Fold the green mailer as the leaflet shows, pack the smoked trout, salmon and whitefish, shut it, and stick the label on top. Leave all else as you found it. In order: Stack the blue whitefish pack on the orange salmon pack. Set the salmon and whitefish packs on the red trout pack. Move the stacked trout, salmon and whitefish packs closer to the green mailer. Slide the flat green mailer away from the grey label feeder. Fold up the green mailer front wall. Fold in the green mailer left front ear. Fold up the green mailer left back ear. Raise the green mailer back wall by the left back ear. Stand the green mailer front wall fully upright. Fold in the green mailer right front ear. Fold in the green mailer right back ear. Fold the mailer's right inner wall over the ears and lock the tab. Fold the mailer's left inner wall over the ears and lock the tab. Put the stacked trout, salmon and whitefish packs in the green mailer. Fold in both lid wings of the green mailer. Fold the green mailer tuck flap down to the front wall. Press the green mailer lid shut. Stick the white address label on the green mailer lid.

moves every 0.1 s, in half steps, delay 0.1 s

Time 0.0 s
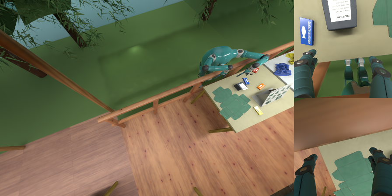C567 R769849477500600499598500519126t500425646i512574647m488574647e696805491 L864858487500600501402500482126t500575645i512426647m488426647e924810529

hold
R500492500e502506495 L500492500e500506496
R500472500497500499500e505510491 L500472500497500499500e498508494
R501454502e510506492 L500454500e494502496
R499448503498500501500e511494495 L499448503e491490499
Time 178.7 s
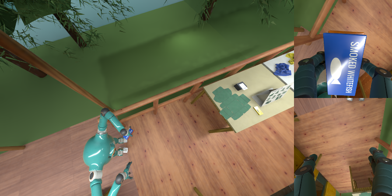C567 R431830170525597505483500599126t500425646i512574647m488574647e380774101 L419829269500600500582500442056t500541645i512467647m488468646e367755320

B503500501
B502500500
hold
B501500500
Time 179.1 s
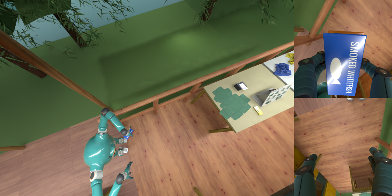C567 R432830170525597505483500599126t500425646i512574647m488574647e381774101 L420829269500600500582500442056t500541645i512467647m488468646e368755320

B502500501
B504499501
B506499501
B507500501
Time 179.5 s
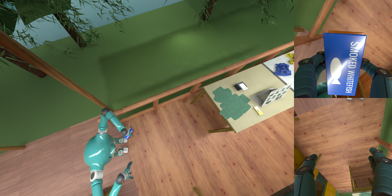C567 R434829170525597505483500599126t500425646i512574647m488574647e383774101 L421829269500600500582500443056t500541645i512467647m488468646e369755320

B508500501
B508500501
B509500502
B510500502
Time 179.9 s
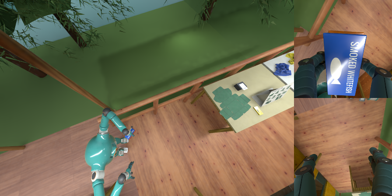C567 R437830170525597505482500598126t500425646i512574647m488574647e387774101 L424829269500600500582500443056t500541645i512467647m488468646e372755320

B511500502
B511500502
B510500502
B510500501
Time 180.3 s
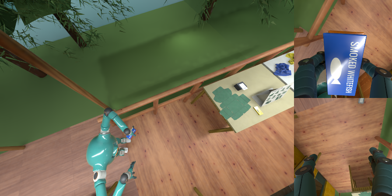C567 R443830171525597505482500598126t500425646i512574647m488574647e392774102 L429829270500600500582500443056t500541645i512467647m488468646e376755321

B510500501
B509500501
B508500502
B507500501
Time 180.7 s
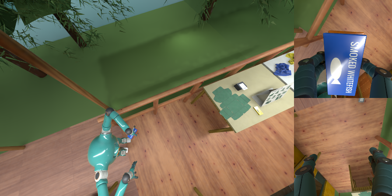C567 R447830172525597505481500598126t500425646i512574647m488574647e397774102 L433829270500600500583500444056t500541645i512467647m488468646e379755321

B506500501
B504500501
B503500501
hold
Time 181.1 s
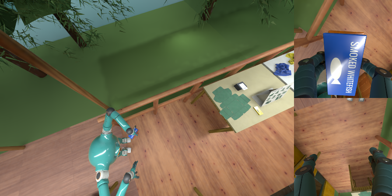C567 R449830172525597505481500598126t500425646i512574647m488574647e399774102 L434829270500600500583500444056t500541645i512467647m488468646e381755321

hold
B501500500
B503500500
B505500501
B506500501
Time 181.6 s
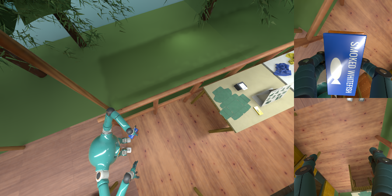C567 R449829172525597505481500598126t500425646i512574647m488574647e400774102 L435829270500600500583500444056t500541645i512467647m488468646e382755321

B507500501
B508500501
B509500501
B509500502
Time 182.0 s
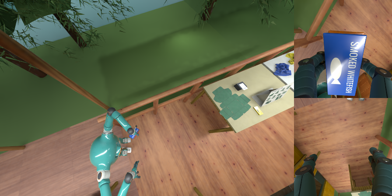C567 R453829172525597505481500598126t500425646i512574647m488574647e404774102 L438829271500600500583500444056t500541645i512467647m488468646e385755321

B510500502
B510500502
B510500501
B510500501
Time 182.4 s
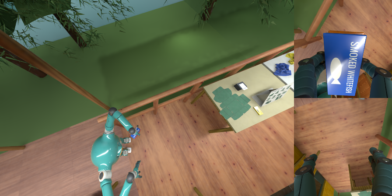C567 R457830173525597505480500598126t500425646i512574647m488574647e409774103 L442829271500600500583500445056t500541645i512467647m488468646e389755322

B510500502
B510500502
B509500502
B508500501
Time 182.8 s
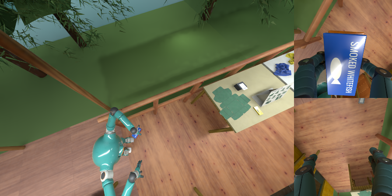C567 R462830174525597505480500598126t500425646i512574647m488574647e414774103 L447829272500600500584500445056t500541645i512467647m488468646e393755322

B507500501
B506500501
B504500501
B503500500
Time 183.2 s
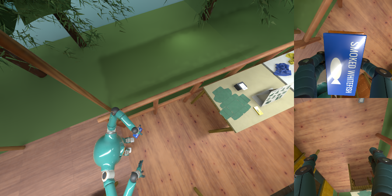C567 R465830174525597505479500598126t500425646i512574647m488574647e417774103 L449829272500600500584500445056t500541645i512467647m488468646e395755322

hold
hold
B501499501
B503499501
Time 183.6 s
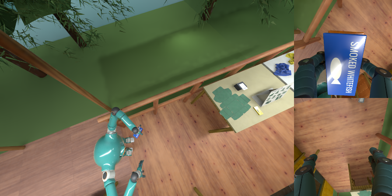C567 R465829174525597505479500598126t500425646i512574647m488574647e417774103 L449829272500600500584500445056t500541645i512467647m488468646e395755322

B505500501
B506500501
B507500501
B508500501
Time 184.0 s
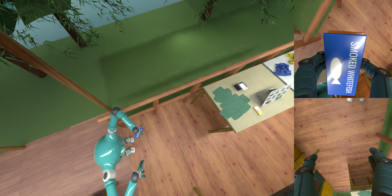C567 R468830174525597506479500598126t500425646i512574647m488574647e420774104 L451829272500600500584500446056t500541645i512467647m488468646e397755322

B509500501
B510500502
B510500502
B511500502
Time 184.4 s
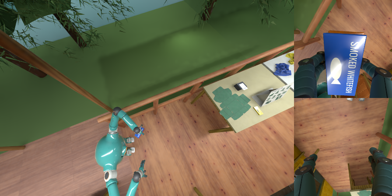C567 R472830175525597506479500598126t500425646i512574647m488574647e425774104 L455829273500600500584500446056t500541645i512467647m488468646e401755322

B511500501
B510500501
B510500502
B509500502
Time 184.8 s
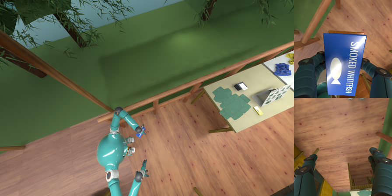C567 R477830175525597506478500598126t500425646i512574647m488574647e430774104 L459829273500600500584500446056t500541645i512467647m488468646e405755323

B509500501
B508500501
B507500501
B505500501
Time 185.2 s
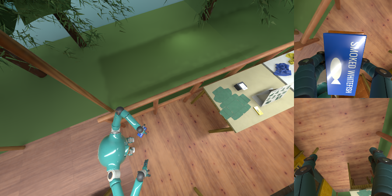C567 R481830176525597506478500598126t500425646i512574647m488574647e433774105 L463829274500600500585500447056t500541645i512467647m488468646e408755323

B504500501
hold
hold
B501500500
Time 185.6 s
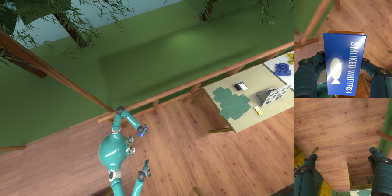C567 R482830176525597506478500597126t500425646i512574647m488574647e435774105 L464829274500600500585500447056t500541645i512467647m488468646e409755323

B502500500
B503500500
B505500501
B506500501
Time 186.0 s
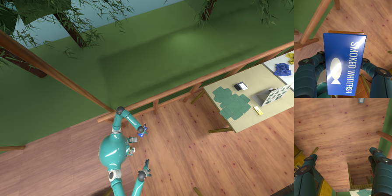C567 R483830176525597506478500597126t500425646i512574647m488574647e436774105 L465829274500600500585500447056t500541645i512467647m488468646e410755323

B507500501
B508500501
B509500502
B510500502
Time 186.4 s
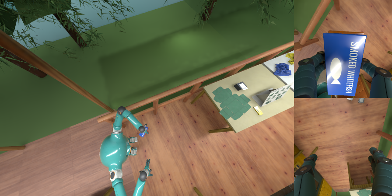C567 R487830177525597506477500597126t500425646i512574647m488574647e440774105 L468829275500600500585500447056t500541645i512467647m488468646e413755324

B511500502
B511500502
B510500502
B510500501
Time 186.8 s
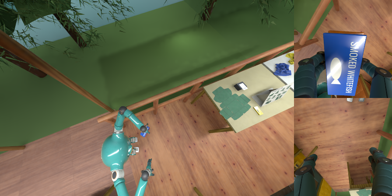C567 R491830178525597506477500597126t500425646i512574647m488574647e445774106 L472829276500600500585500448056t500541645i512467647m488468646e417755324

B510500501
B509500501
B509500502
B508500502
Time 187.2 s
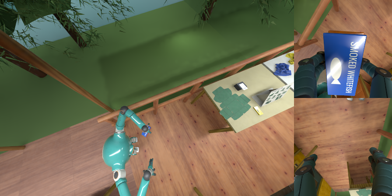C567 R495830179525597506476500597126t500425646i512574647m488574647e450774107 L476829276500600500586500448056t500541645i512467647m488468646e421755324

B507500501
B505499501
B504499501
hold
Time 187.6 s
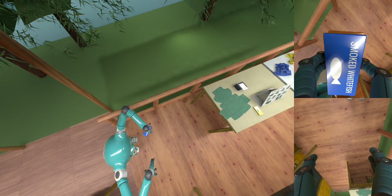C567 R498830179525597506476500597126t500425646i512574647m488574647e453774107 L479829277500600500586500449056t500541645i512467647m488468646e423755324

B501501500
hold
B502500500
B504499500
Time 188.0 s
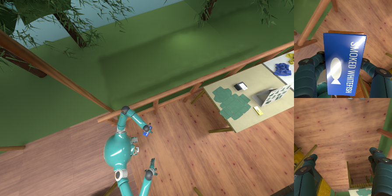C567 R499829180525597506476500597126t500425646i512574647m488574647e453774107 L479829277500600500586500449056t500541645i512467647m488468646e423755325

B505500501
B506500501
B507500501
B508500501
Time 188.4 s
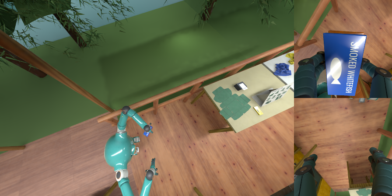C567 R501830180525597506476500597126t500425646i512574647m488574647e456774107 L481829277500600500586500449056t500541645i512467647m488468646e426755325

B509500502
B510500502
B511500502
B511500501
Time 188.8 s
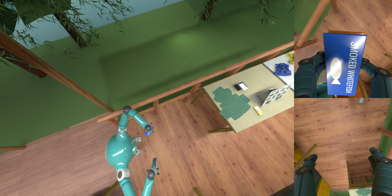C567 R505830180525597507475500597126t500425646i512574647m488574647e461774108 L485829278500600500586500449056t500541645i512467647m488468646e429755325

B510500501
B510500502
B510500502
B509500502
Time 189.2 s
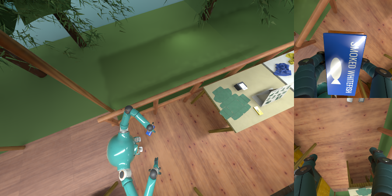C567 R510830181525597507475500597126t500425646i512574647m488574647e466774109 L489829279500600500586500450056t500541645i512467647m488468646e433755326

B508500501
B507500501
B507500501
B505500501
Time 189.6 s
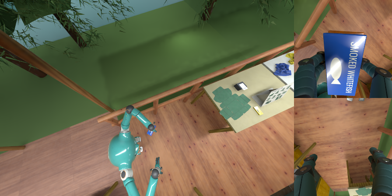C567 R514830182525597507474500597126t500425646i512574647m488574647e469774109 L492829279500600500587500450056t500541645i512467647m488468646e436755326

B504500501
hold
hold
B501500500
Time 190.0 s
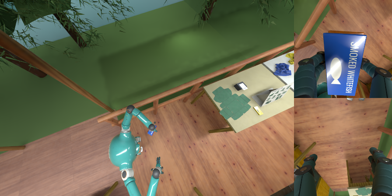C567 R515830182525597507474500597126t500425646i512574647m488574647e470774109 L494829280500600500587500450056t500541645i512467647m488468646e437755326

B502500500
B504500500
B505500501
B507500501
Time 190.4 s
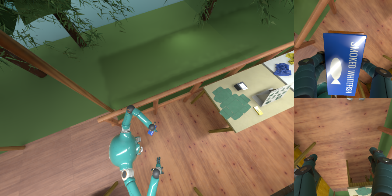C567 R516830182525597507474500597126t500425646i512574647m488574647e472774109 L494829280500600500587500450056t500541645i512467647m488468646e438755326

B508500501
B509500501
B509499502
B509499502
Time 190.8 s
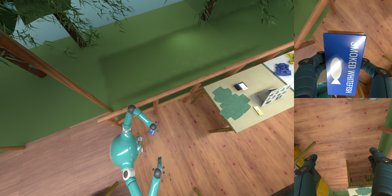C567 R520830183525597507474500596126t500425646i512574647m488574647e476774110 L498829280500600500587500450056t500541645i512467647m488468646e441755327

B510500502
B511500501
B511500501
B510500502
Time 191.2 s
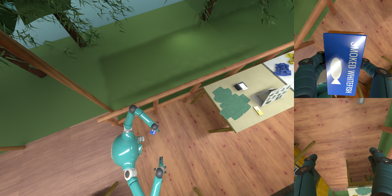C567 R524829184525597507473500596126t500425646i512574647m488574647e481774110 L502829281500600500587500451056t500541645i512467647m488468646e445755327

B510500502
B509500502
B508500501
B507500501
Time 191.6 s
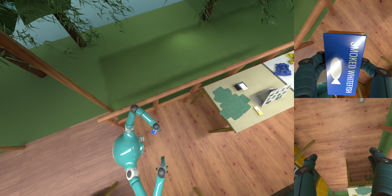C567 R529830185525597507473500596126t500425646i512574647m488574647e485774111 L506829282500600500587500451056t500541645i512467647m488468646e449755328

B506500501
B505500501
B504500501
hold
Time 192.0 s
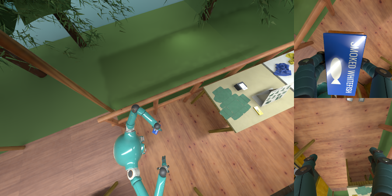C567 R531830185525597507473500596126t500425646i512574647m488574647e488774112 L508829282500600500588500452056t500541645i512467647m488468646e451755328

B501500500
B504500500
B508500501
B510500502
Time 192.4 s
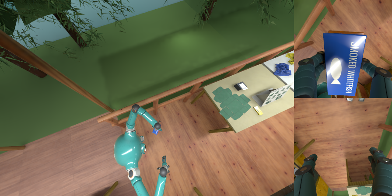C567 R532829186525597507472500596126t500425646i512574647m488574647e490774112 L509829282500600500588500452056t500541645i512467647m488467646e452755328

B508500501
hold
hold
hold
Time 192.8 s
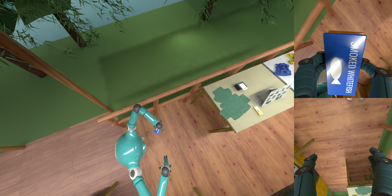C567 R535830186524597507472500596126t500425646i512574647m488574647e492774112 L512829283500600500588500452056t500541645i512467647m488468646e454755329

hold
hold
hold
hold
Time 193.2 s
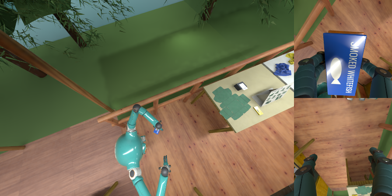C567 R535830186524597507472500596126t500425646i512574647m488574647e492774112 L512829283500600500588500452056t500541645i512467647m488468646e454755329

hold
hold
B502499500
B503499500
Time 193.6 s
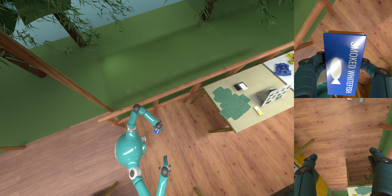C567 R535829186525597507472500596126t500425646i512574647m488574647e492774112 L512829283500600500588500452056t500541645i512467647m488468646e454755328

B505499501
B506498501
B507498501
B508497501
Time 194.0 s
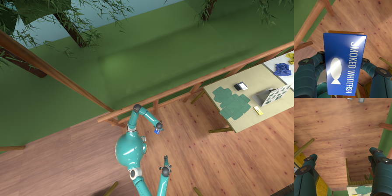C567 R537830186525597507472500596126t500425646i512574647m488574647e495774112 L514829283500600500588500452056t500541645i512467647m488468646e457755328

B509497501
B509497501
B509497501
B510497501
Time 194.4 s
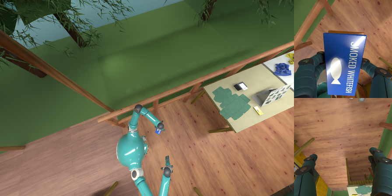C567 R542830185524597507472500596126t500425646i512574647m488574647e499774111 L518829282500600500588500452056t500541645i512467647m488468646e460755327

B510497501
B510497501
B510497501
B509497501
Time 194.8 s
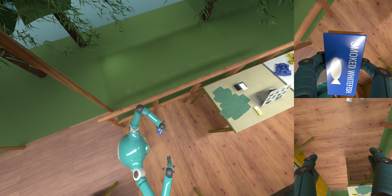C567 R546830185524597508471500596126t500425646i512574647m488574647e504774111 L522829282500600500588500453056t500541645i512467647m488468646e464755327

B508497500
B507498500
B506498501
B505499501
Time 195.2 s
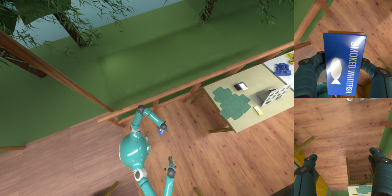C567 R550830184524597508471500596126t500425646i512574647m488574647e508774110 L525829281500600500588500453056t500541645i512467647m488468646e467755326

B504499500
hold
hold
B501500501
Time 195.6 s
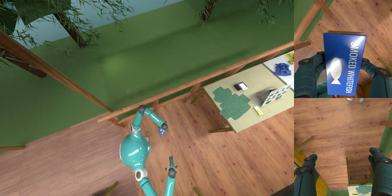C567 R551830184524597508471500596126t500425646i512574647m488574647e509774110 L527829281500600500588500453056t500541645i512467647m488468646e469755326

B502499501
B504499500
B505498500
B506498501
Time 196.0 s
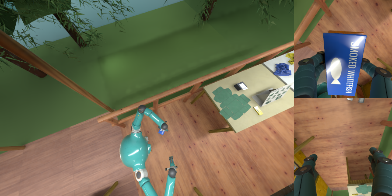C567 R552830184525597508471500596126t500425646i512574647m488574647e510774110 L528829281500600500588500453056t500541645i512467647m488468646e470755326

B507498501
B508497501
B509497501
B510497501
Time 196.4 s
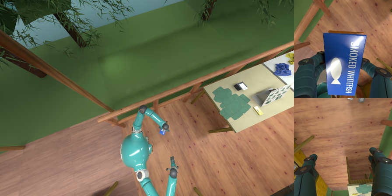C567 R556830184524597508471500596126t500425646i512574647m488574647e514774109 L531829280500600500588500453056t500541645i512467647m488468646e473755325

B510497501
Li500510498m500512498 B510497501
B510497501
B510497501
